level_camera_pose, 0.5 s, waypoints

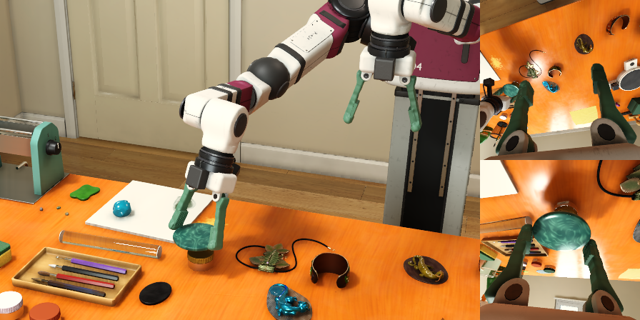R -75 709 1198, -26 93 -27, 72 0 -69, 87. L 249 502 1233, 0 100 0, 95 0 -31, 100. Camera 780, 0 43 90, 100 -1 0
R481677550474593473572500431087 L562626558500600500595500469100

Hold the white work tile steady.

R481674550474593473572500431078
